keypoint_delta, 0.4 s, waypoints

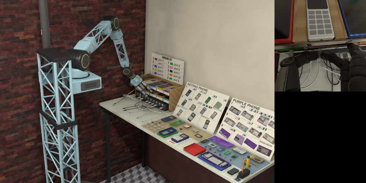R 68 957 2670, 54 80 27, 49 -3 -87, 4, tips 0 -17 158, 30 95 177, 0 10 161, -30 94 176. Camera 1063, 0 34 94, 100 -1 0

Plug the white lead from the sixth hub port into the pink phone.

R502500501502500497498501504t500510494i500499500m500485491r500499500
